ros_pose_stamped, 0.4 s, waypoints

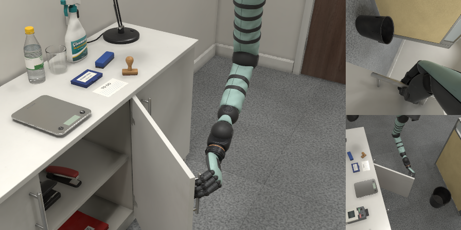R 390 6 595, 73 -51 -45, 57 82 0, 0, tips 14 46 122, 21 52 125, 5 50 124, -11 48 123, -29 50 109. Base. Camera 1395 373 1575, -77 -34 -54, -42 91 2
pose: {position: {x: 0.3903, y: 0.0064, z: 0.5952}, orientation: {x: 0.256, y: 0.811, z: -0.157, w: 0.502}}
gripper: {position: 0.0000}
thumb: {thumb_x: 0.0139, thumb_y: 0.0457, thumb_z: 0.1218}
index: {index_x: 0.0208, index_y: 0.0516, index_z: 0.1248}
middle: {middle_x: 0.0050, middle_y: 0.0497, middle_z: 0.1239}
ring: {ring_x: -0.0108, ring_y: 0.0481, ring_z: 0.1225}
little: {little_x: -0.0286, little_y: 0.0496, little_z: 0.1086}
base: {forward: 0.0000, left: 0.0000, turn_left: 0.000}

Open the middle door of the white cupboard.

pose: {position: {x: 0.3073, y: 0.0599, z: 0.5940}, orientation: {x: 0.177, y: 0.833, z: -0.106, w: 0.513}}
thumb: {thumb_x: 0.0191, thumb_y: 0.0722, thumb_z: 0.1075}
index: {index_x: 0.0199, index_y: 0.0343, index_z: 0.1165}
middle: {middle_x: 0.0050, middle_y: 0.0427, middle_z: 0.1204}
ring: {ring_x: -0.0108, ring_y: 0.0475, ring_z: 0.1225}
little: {little_x: -0.0298, little_y: 0.0495, little_z: 0.1087}
